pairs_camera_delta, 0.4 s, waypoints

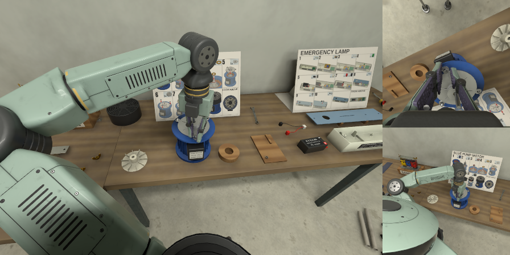R 14 17 513, 0 73 68, -95 -21 23, 18. Base. Camera 514, 0 -73 -68

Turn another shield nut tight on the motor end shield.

position x=+0 y=+2 z=-1 rotation rx=+0.0 ry=-41.5 rz=-38.7
